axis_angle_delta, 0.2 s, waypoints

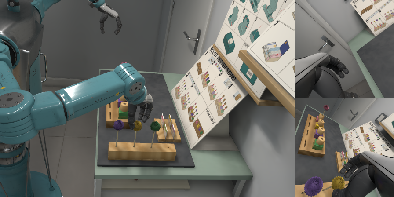R 509 -303 160, 0 0 -100, 64 77 0, 40, tips 16 19 125, 23 74 126, 6 74 125. L 423 372 213, -1 0 -100, -99 -17 1, 50, tips 15 -14 124, 24 -79 125, 6 -79 125. Base. Camera 376 -1062 715, 17 84 -52, 98 -12 13

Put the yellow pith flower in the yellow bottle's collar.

right position: 0.0 0.0 -1.1; rotation: 0.32 -0.95 0.02 0.1; gripper: 3.6; thumb: 0.0 0.0 0.0; index: 0.0 -0.1 0.0; middle: 0.0 -0.1 0.0
left position: 0.0 0.0 0.0; gripper: 5.0; thumb: 0.0 0.0 0.0; index: 0.0 0.0 0.0; middle: 0.0 0.1 0.0
base: 0.0 0.0 0.0
